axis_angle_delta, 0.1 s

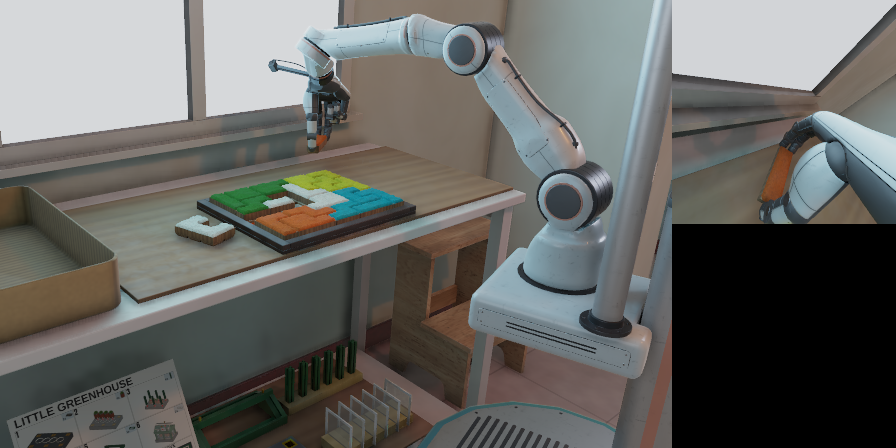R 784 -195 96, -1 0 -100, 34 -94 0, 98, tips 21 4 177, 33 123 178, 9 124 178, -14 61 79, -31 59 72. Base. Camera -190 1336 570, 47 -80 -37, -85 -52 4

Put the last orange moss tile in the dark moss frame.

position: -0.2 0.6 0.4; rotation: 0.01 0.04 1.00 2.0; gripper: 8.3; thumb: 0.1 2.1 0.0; index: -0.1 -1.2 0.0; middle: 0.0 -1.0 -0.1; ring: 0.0 0.1 0.0; little: 0.1 0.0 0.0
base: 0.0 0.0 0.0
